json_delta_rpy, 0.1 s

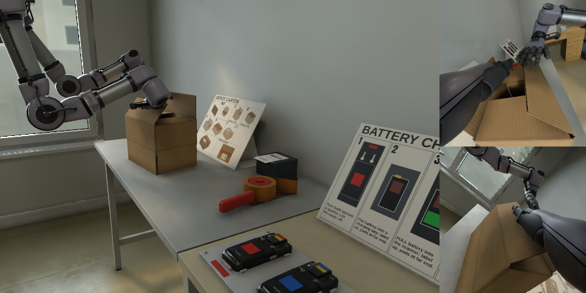R 465 -98 208, 19 43 -88, 16 88 46, 30, tips 55 104 74, 30 143 97, 5 153 102, -20 147 95, -44 122 85. L 516 86 248, -22 -35 -91, -45 86 -23, 30, tips 56 -103 74, 30 -143 97, 5 -153 102, -20 -144 97, -44 -122 85. Base. Camera 82 -1255 434, 49 83 -26, 86 -51 1

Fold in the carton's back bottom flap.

{"right": {"grip": 0.29}, "left": {"position": {"x": 2.1, "y": 8.6, "z": 10.1}, "rotation": {"roll": 0.1, "pitch": -2.3, "yaw": 3.3}}}
